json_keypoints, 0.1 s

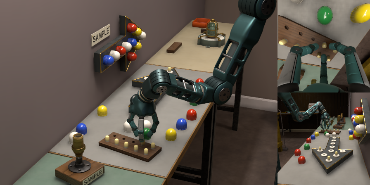R 420 275 59, 0 0 -100, -95 32 0, 34, tips 0 -25 152, 22 13 153, -21 12 152. Base. Camera -32 1691 887, 29 -87 -41, -95 -31 0
{"arm": {"points": [419.8, 275.3, 178.7, 445.5, 267.0, 58.8, 394.8, 283.9, 58.7], "thumb": [0.0, -24.9, 152.2], "index": [22.0, 12.7, 152.7], "middle": [-21.5, 12.4, 152.3]}, "base": [0.0, 0.0, 0.000]}

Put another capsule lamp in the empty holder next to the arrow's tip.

{"arm": {"points": [420.4, 274.0, 163.6, 441.6, 267.2, 43.6, 399.7, 281.2, 43.6], "thumb": [0.0, -20.9, 152.2], "index": [17.0, 9.7, 152.8], "middle": [-17.5, 10.4, 152.3]}}
